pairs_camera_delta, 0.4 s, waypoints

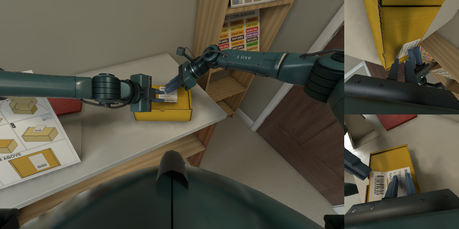R -16 -110 588, -75 41 52, 1 -77 63, 20. L -43 -66 513, 55 -3 84, 2 -100 -4, 16. Base. Head 0 50. Camera 470, 0 -64 -77

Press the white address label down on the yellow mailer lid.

R: position x=+14 y=+11 z=-19 rotation rx=-0.8 ry=+0.7 rz=-0.7 grip=+1 | L: position x=-45 y=-22 z=-33 rotation rx=-0.3 ry=-0.3 rz=-0.3 grip=+12 | base forward=+0 left=+0 turn_left=+0.0 | head pan=-0.1 tilt=-0.1
